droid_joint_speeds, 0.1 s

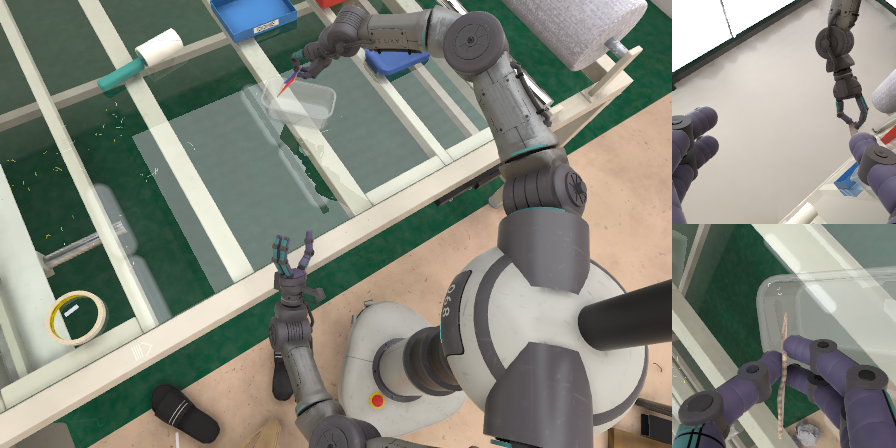R joints 120 56 24 63 123 32 -8, 447 -458 136, 54 -13 -83, -84 -2 -54, 0, tips 0 -5 96, 8 5 97, -8 4 97. L joints 51 9 89 59 38 -63 -121, 358 -94 147, 14 -81 56, -49 -55 -67, 60, tips 0 36 96, 8 -35 97, -8 -35 97. Torso joints 303. Camera 292 144 813, 1 -39 -92, -97 -22 8

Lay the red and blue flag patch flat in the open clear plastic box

[-0.50, -0.18, 0.05, -0.18, 0.02, -0.34, 0.16, 1.00, 0.000, 0.000, 0.000, 0.000, 0.000, 0.000, 0.000, 0.000, 0.000, 0.00, 0.00, 0.00, 0.01, 0.00, 0.00, 0.00, 0.27, 0.000, 0.000, 0.000, 0.000, 0.000, 0.000, 0.000, 0.000, 0.000, 0.000]
